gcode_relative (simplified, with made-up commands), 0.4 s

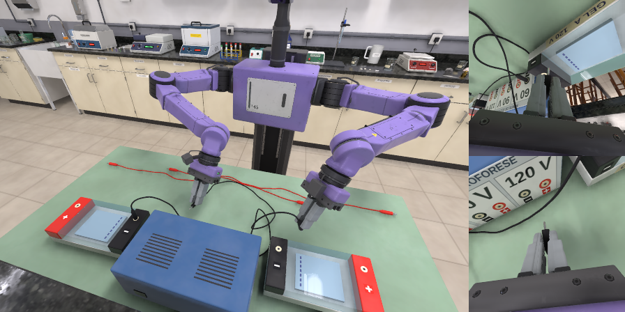R 592 -101 71, 55 -10 -83, -17 -98 1, 11. L 598 222 131, 44 -28 -85, 68 73 11, 11. Base. Camera 974 178 583, -75 -29 -59, -37 93 1

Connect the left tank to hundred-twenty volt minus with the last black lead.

T1 G91 G1 X36.4 Y5.2 Z-12.4 A-0.3 B-0.1 C11.3 S0.0
T2 G91 G1 X32.4 Y-20.9 Z-16.1 A-11.5 B-5.7 C5.8 S0.0
